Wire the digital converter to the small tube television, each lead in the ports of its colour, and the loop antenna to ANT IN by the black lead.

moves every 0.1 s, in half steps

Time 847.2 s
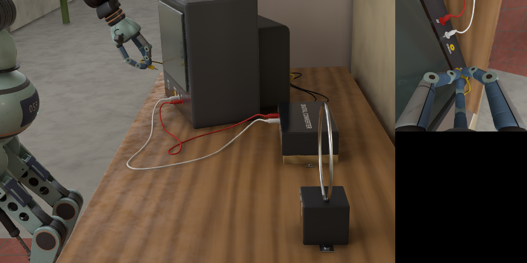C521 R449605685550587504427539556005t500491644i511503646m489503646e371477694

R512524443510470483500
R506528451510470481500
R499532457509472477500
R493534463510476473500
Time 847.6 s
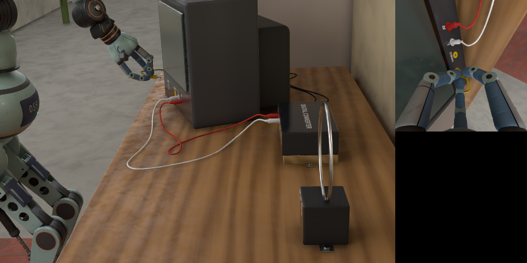C521 R450611675559578522423547543005t500491644i511503646m489503646e380483682

R488534468509480471500
R485538473508482467500
R490544478504488466500
R497550480502494467500
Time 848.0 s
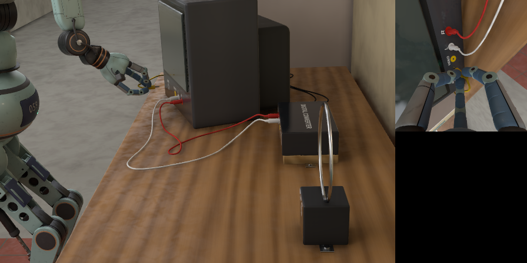C521 R448620669573560532432563537005t500491644i511503646m489503646e389495667

R515546494500496475500
R531532509499500488500
R526518512
R510506506500500498500
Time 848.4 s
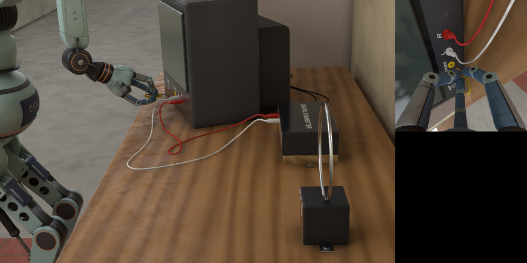C521 R453626670578554533437568537005t500491644i511503646m489503646e397506661

hold
R500500500
hold
hold
hold
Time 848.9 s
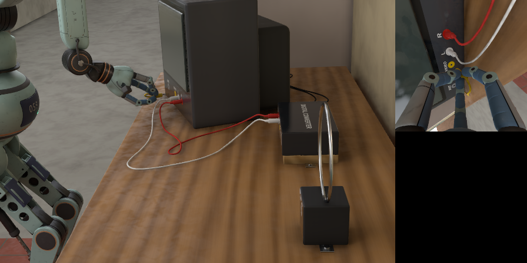C521 R453626670578553533437569537005t500491644i511503646m489503646e397506661

R507498502499500504500
R516498504498500509500
R520500507499500511500
R519500510501500510500
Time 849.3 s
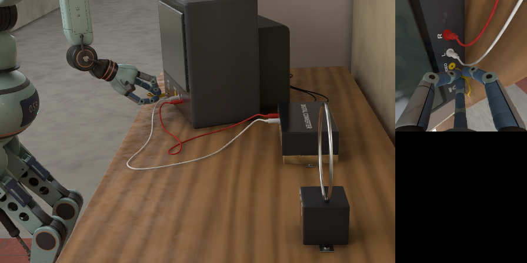C521 R455626671575558533434566536005t500491644i511503646m489503646e397504664

R517500510500500506500
R515502509
R511504510
R508504508
